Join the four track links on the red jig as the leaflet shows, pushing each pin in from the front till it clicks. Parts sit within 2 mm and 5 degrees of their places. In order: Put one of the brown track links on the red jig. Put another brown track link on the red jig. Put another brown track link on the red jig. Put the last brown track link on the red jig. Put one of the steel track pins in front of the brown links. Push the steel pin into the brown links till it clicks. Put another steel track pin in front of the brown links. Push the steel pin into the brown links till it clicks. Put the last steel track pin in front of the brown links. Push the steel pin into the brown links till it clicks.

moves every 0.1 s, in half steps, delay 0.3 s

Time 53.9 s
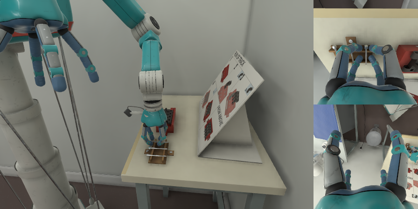C526 R457525323503598478578511562126t500427623i572500623m500572623r428500623e396483294 L494605391500600501442500581026t500520623i520500623m500480623r481500623e490517454

L500498500t500496500i496500500m500504500r504500500
Lt500495500i495500500
Lt500495500m500504500r505500500
Lt500495500i495500500m500505500r505500500
Lt500499500i495500500m500505500r505500500
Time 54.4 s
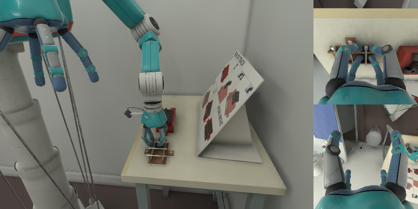C526 R457525323503598478578511562126t500427623i572500623m500572623r428500623e396483294 L494605391500600501442500581023t500518623i518500623m500481623r482500623e490518454

Lm500505500
Lt500496498i496500498m500503498r503500498
hold
Lt500495498i495500497m500502498r503500498
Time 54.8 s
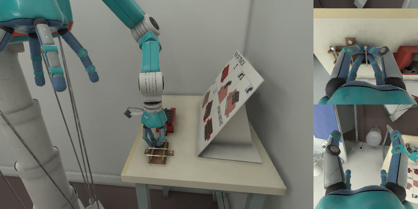C526 R457525323503598478578511562126t500427623i572500623m500572623r428500623e396483294 L494605391500600501442500581015t500515624i514500624m500486623r487500623e490518454

L502498501498500499500
L502498501t500497499m500501500
hold
hold
